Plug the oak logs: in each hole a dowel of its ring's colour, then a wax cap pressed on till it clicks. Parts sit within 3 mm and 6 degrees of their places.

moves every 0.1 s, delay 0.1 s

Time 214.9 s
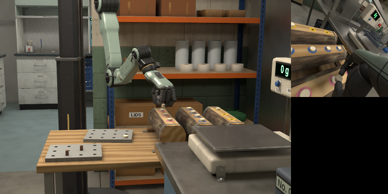C510 R525589662499600500571501429007t522536629i524573631m508553578r487551570e464568747

R551497506
R552498506
R552498506499499499500
R551498506
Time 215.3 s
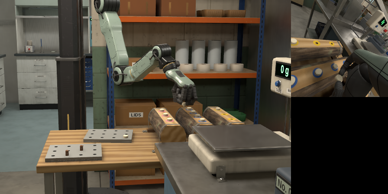C510 R548588664499600500571500429007t522536629i524573631m508553578r487551570e476564743

R551499506
R551500506
R551501506
R550505506
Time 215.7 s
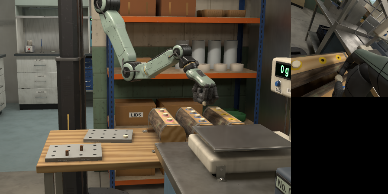C510 R571588667499600500571500430007t522536629i524573631m508553578r487551570e489557740

R545510505
R530515503
R514517501
R504511500
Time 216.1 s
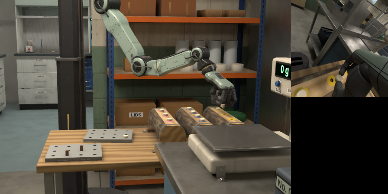C510 R588593669499600500571500430007t522536629i524573631m508553578r487551570e497552739

R500503500
hold
Rt500502500i500497499m500500501r500500501
R499501499m500500502r500499502
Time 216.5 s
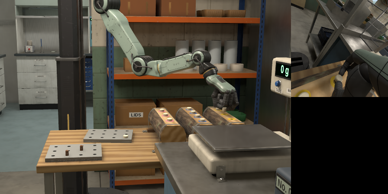C510 R589595669500600499571499430007t522536629i524573631m508553578r487551570e497552739

R499504499m500500503
R499507499t501502499r500500502
R499506499
R500505500
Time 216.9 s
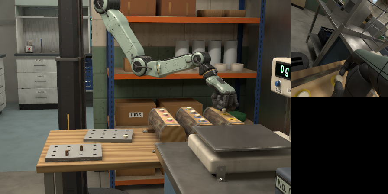C510 R588597669500600499571499430008t522536630i524572631m508553581r487550572e496553739

R500504500
R500504500
R499504500
R500504500
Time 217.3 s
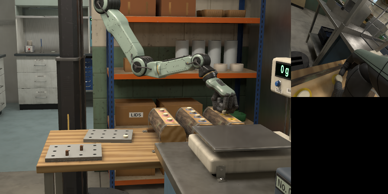C510 R588598668500600499571499430008t523536629i524572631m508553581r487550572e496553739

R500503500
hold
hold
R500500501t500501499i500499499
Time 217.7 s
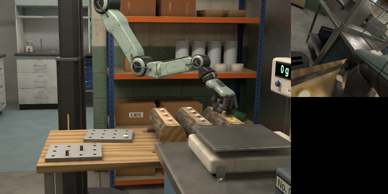C510 R588599668500600499571499430008t523536629i524572631m508553581r487550572e496553739

Rt500499500i500499500
R500498500i500501500
R500496500t500499500
R500493500t500499500i500501500
R500491500t500498500i500501500
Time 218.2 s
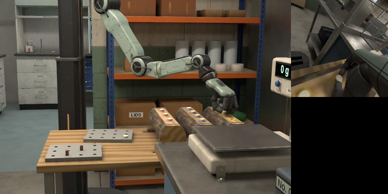C510 R588598669500600499571499430010t523534629i524574631m508553581r487550572e496553739

R500492499t500496500i500503500
R500495499t500498500i500504500m500500501r500500501
Rt499500500i499504500m500499505r500499504
Rt499503500m500499506r500498505
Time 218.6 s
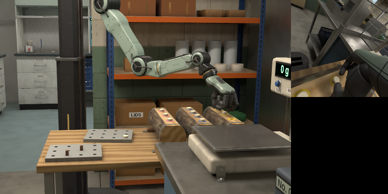C510 R588595668500600499571499430015t523531629i524577631m508553582r487550573e496553739

Rm500500505r500499505
Rm500500503
Rt500501500i500498500m500500503r500500502
Rt500504500i501494500m500500502
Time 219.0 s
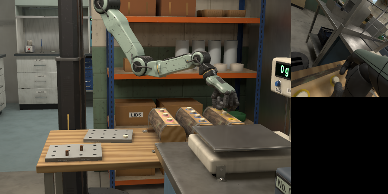C510 R588595668500600499571499430013t522534629i523579631m508552588r487549579e496553739

R501501500
Ri501494500
R500501501t500502500i500494500
R500501501i500495500
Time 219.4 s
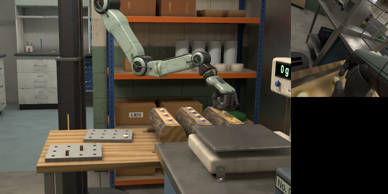C510 R589596668500600499571499430005t522538629i524572631m508552590r487549579e497552739

R500503500t500502499
R500507500t500503499
R500511500t500504500
R499515501501500501500t500504500
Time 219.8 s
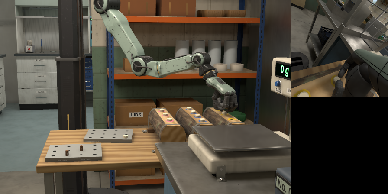C510 R589597668501600499571499430000t522541628i525567630m508552590r487549579e496552739

R499518501t500504501
R499518501t501499501i500500501
Rt501501500i500498500m500500497r500500498
Rt501502500i500497500m500499496r500500496
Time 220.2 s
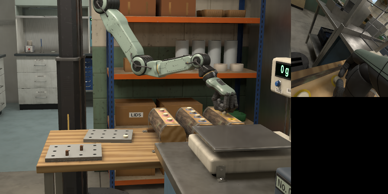C510 R589597668501600499571498430000t522542627i525568629m508552590r487549579e497552739

hold
R498514502m500500497r500500497
R498505502t501499502i500503502m500500499r499500500
R498494501t500492503i498511502m500500502r500500503
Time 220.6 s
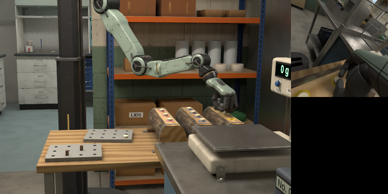C510 R589597668501600500571499430000t522542627i525567628m508552585r487549575e497552739

R497484501t501486502i498516502m500500503r500500504
R494476500t500488501i498514501m500500503r500500503
R477478497i499507500m500501503r500500502
R459485494
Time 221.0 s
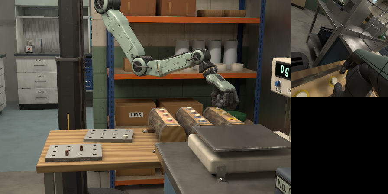C510 R586590668500600500571500430020t522529629i523584631m508552588r487548579e495553739

R449493493
R447498492
R446501493
R445501493
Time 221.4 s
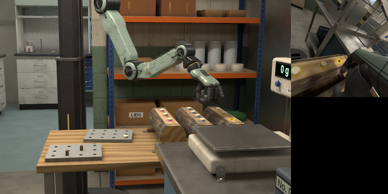C510 R564587665500600499571499430022t522528629i522584630m508553590r487548580e481561741

R445502493
R446503492
R446504492
R446505492
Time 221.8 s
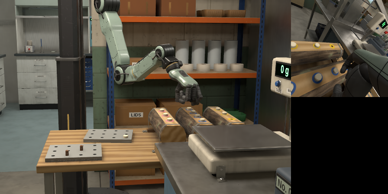C510 R540588662500600499571499430022t522528629i522584630m508553590r487548580e469566745

R446506493501501501500
R446507493
R447508493
R447511493
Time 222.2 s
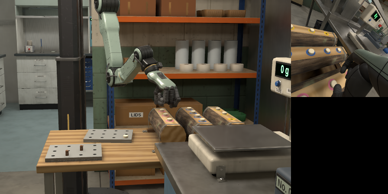C510 R517591659500600500571500429022t522528629i522584630m508553590r487548580e459569749

R448513493
R449516493
R452521493
R455526493
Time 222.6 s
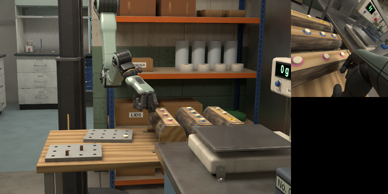C510 R494597656500600500571500429022t522528629i522584630m508553590r487548580e451571753

R461532495
R469537496500501500500
R482533498
R492525500
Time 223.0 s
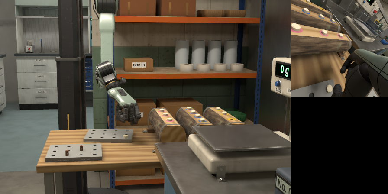C510 R478612654501600501570500429022t522528629i522584630m508553590r487548580e448572756

R498514500
hold
hold
hold
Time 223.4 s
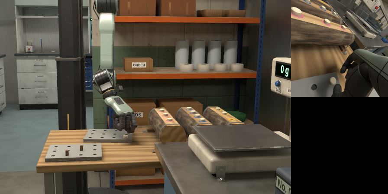C510 R477617654500600500570500429022t522528629i522584630m508553590r487548580e448572757

R502509503t500502500i500498500
R504518505t500505499i501495500
R503518504
R501512501i501495500
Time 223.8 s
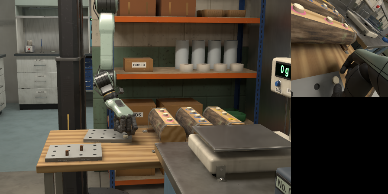C510 R478622655500600501570500429017t522531629i523581630m508553590r487548580e448573758

R500506500t500502500i500495500
Ri500495500
Rt500502500i500495500
Rt500503500i501495500
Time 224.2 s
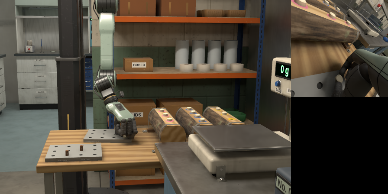C510 R478624655500600500570500429011t522534628i524575630m508553590r487548580e448573759

Rt500504500i500496500
Rt500500499i500499500m500500499
R500501500t500502499i500498499m500500497r500500497
Rm500499496r500500496
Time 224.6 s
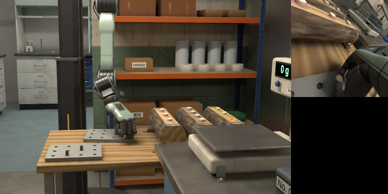C510 R478624655500600500570500429008t522535628i524572630m508553589r487548579e448573759

Rt501504499i501497499m500500496
R500499500m500500496r500500497
R500493500t500503499m500500496r500500497
R501485500i500496499m500500496r500500497
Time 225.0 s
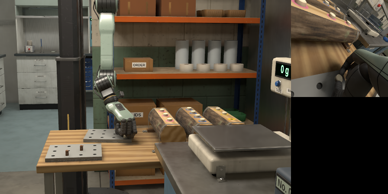C510 R478623655500600500570500429007t523536629i524573630m508553583r487549574e448573759

R504472499m500500496r500501497
R509462499
R518458499i501496498m500501497r500501497
R528458498
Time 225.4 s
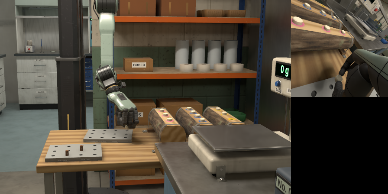C510 R482608655500600500570500429007t522536629i524572631m508553579r487550571e449572756

R538464497
R544471496
R547477496500499500500
R550482497
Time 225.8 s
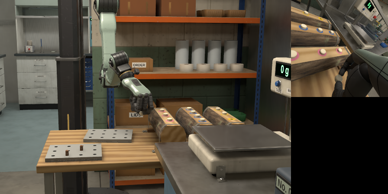C510 R501594653499600500571500429007t522536629i524572630m508554578r487550570e455570748

R551486497
R552489496
R552492496
R553494497
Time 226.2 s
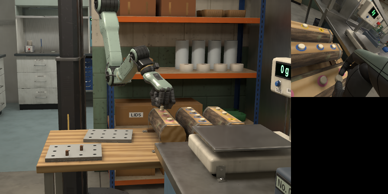C510 R524589651499600500571501429007t522536629i524572630m508554578r487550570e465565740

R553495497
R553497497
R553499496
R552500496
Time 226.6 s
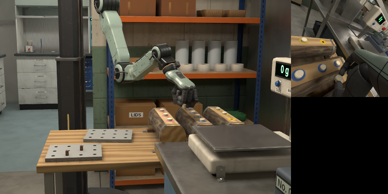C510 R548588650499600501571501429007t522536629i524572630m508554578r487550570e477559734

R552500496
R553500497499499499500
R553500497
R552501496
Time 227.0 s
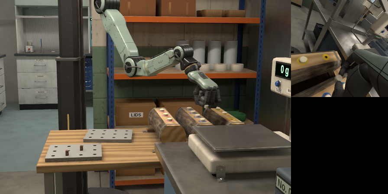C510 R571588648499600501571501430007t522536629i524572630m508554578r487550570e491550728

R548504496
R543508497
R531513497
R518517498
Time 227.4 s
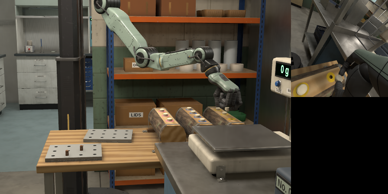C510 R590591647499600501571501430007t522536629i524572630m508554578r487550570e503538724

R507514499
R501507499
hold
R498500500500500500500
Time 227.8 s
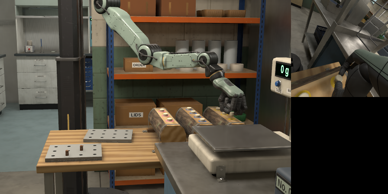C510 R592595647500600500571500430007t522536629i524572630m508554578r487550570e505536723

R499500500
hold
R499503499
R499506499
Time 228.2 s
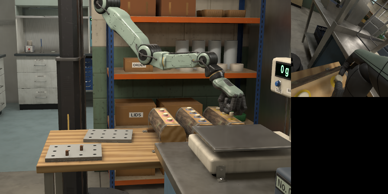C510 R592595646500600500571500430007t522536629i524572630m508554578r487550570e504536723

R499507500
R499505500
R500504500
R500504500
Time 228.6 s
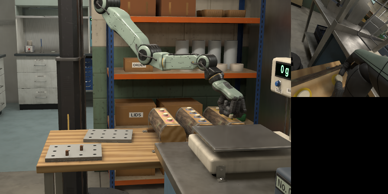C510 R591598646500600500571500430007t522536629i524572630m508554578r487550570e504536723

R500504500
R500504500
R500503500
hold
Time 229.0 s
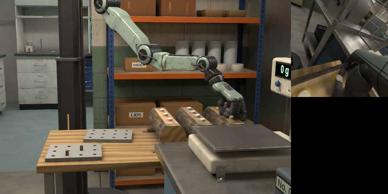C510 R592599646500600500571500430007t522536629i524572630m508554578r487550570e504536723

hold
R500501500t501502499i500498499r500501500
R500500500t500501500i500499500r500501500
R500499500t500499500i500501500r500499500
R500497500r500499500
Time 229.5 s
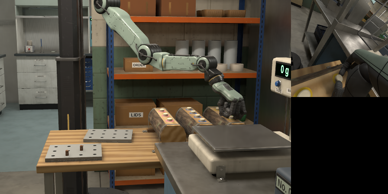C510 R591599646500600500571500430008t522536629i524573631m508554578r487551570e504536723

R500493500t500499500
R500490500t500498500i500501500
R500492500t500496500i500503500
R501495500
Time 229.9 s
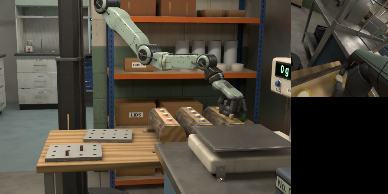C510 R591596646500600500571500430011t522534629i524574631m508554578r487550570e504536723

Rt500499500i500504500m500499504r500499503
Rt500502500i499502500m500500507r500499506
Rm500499508r500499507
Rm500500507r500500506
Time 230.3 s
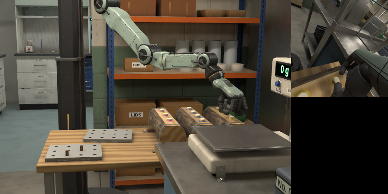C510 R592595646500600500571500430014t522533629i523578631m508553583r487548574e504536723

Rt500502500i500498500m500500505r500500504
Rt500505500i501495500
hold
Ri501495500r500500501
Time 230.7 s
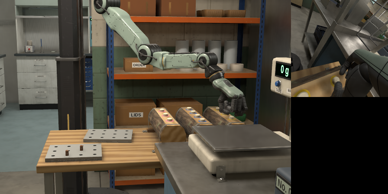C510 R592595646500600500571500430008t522536629i524575631m508553589r487548579e504536723

R499500500t500502500i500495500
Ri500495500
Rt500502500i500496500
Rt500503500
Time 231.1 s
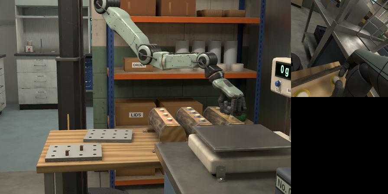C510 R591595646500600500571500430002t522539629i524569631m508553589r487548580e504536723

Rt500504500
Rt500505500
R500500500t500501499i500498499r500500499
Rt500502498i501496498m500500496r500500497
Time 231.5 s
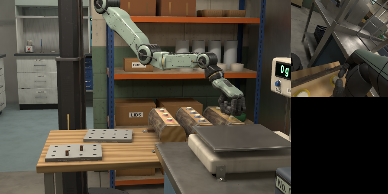C510 R591596646500600500571500430000t522544629i525567631m508553589r487548580e504536723

Rt500500499i500500499m499500500r499500500
R500500500t500501501i500502501r500500501
R500501500m500500502
R500502500m500500501
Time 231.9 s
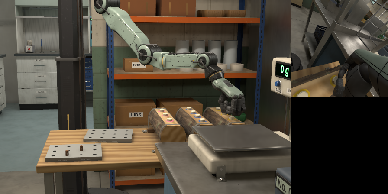C510 R592596646500600500571500430000t523545628i525567630m508553589r486548579e504536723

R500502500
R500506500
R500511500
R500515501i499501501
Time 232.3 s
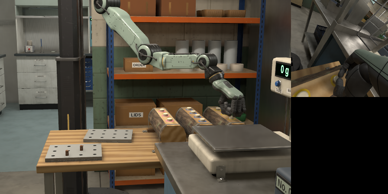C510 R592597646500600500571500430000t522545628i525567630m508553590r487548580e505536723

R499519501
Rt500500501i499501501
R498518502t500501501i500500501m500500496r500500497
Rr500500496
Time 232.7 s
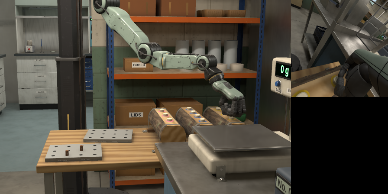C510 R592597645501600499571499430000t522548626i525565628m508553589r487548579e505535722

Rm500500496
Rm500500496r500500497
R498520503t501499502m500500496r500500497
R498523503
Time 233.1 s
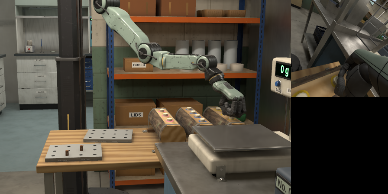C510 R592598645501600499571499430000t522549625i526564627m508553583r487548575e505535722

R497523503m500500496r500501497
hold
hold
R498507503t500497505i499503505
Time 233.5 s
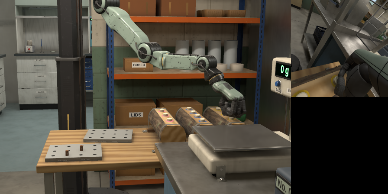C510 R592598645501600499571498430000t522548624i526564626m508553579r487549571e505535722

R498493503t498487510i497513509m500500502r500499503
R498485502t497474512i495525511m500500506r500499507
R498478501t498473509i495528509m500500507r500499507
R497468501t499481504m500500507r500500505
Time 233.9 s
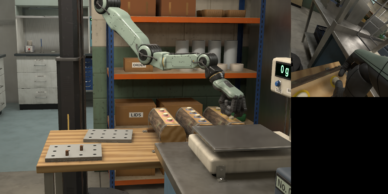C510 R592594646500600500571501430019t520530636i522584637m508553583r487548576e504537723

R494460500t500491502m500500505
R488458498
R482460496
R473466496
